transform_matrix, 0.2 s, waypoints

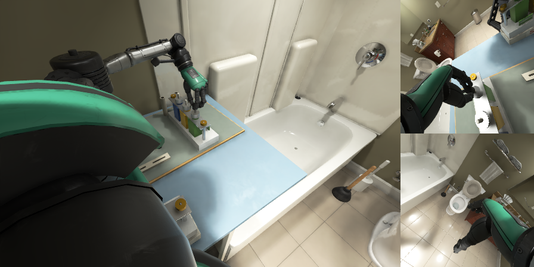R 422 -421 512, 0 0 -100, 100 0 0, 96, tips 15 -12 123, 21 106 124, 4 106 125, -13 107 122, -28 104 102. L 401 501 196, 0 0 -100, -6 100 0, 14, tips 14 -32 124, 25 -60 125, 6 -61 124, -10 -43 56, -22 -42 51. Base. Head 50 42. Camera 68 62 554, 46 57 -69, 76 -65 -3
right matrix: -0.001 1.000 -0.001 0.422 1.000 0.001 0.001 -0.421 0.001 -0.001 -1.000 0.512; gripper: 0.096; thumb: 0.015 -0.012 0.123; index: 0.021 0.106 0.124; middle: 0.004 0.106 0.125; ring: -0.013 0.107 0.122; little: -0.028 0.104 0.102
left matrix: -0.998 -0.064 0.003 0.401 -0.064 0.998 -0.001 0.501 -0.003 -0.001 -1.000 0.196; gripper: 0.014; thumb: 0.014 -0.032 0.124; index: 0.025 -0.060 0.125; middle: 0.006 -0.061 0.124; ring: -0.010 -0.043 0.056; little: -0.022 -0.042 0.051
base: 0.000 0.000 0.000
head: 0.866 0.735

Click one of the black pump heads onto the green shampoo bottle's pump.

right matrix: -0.001 1.000 -0.002 0.423 1.000 0.001 0.001 -0.420 0.001 -0.002 -1.000 0.512
left matrix: -0.998 -0.064 -0.002 0.400 -0.064 0.998 0.001 0.502 0.002 0.001 -1.000 0.185; gripper: 0.000; thumb: 0.019 -0.062 0.112; index: 0.022 -0.046 0.120; middle: 0.005 -0.048 0.118; ring: -0.011 -0.043 0.056; little: -0.021 -0.041 0.051
head: 0.864 0.733
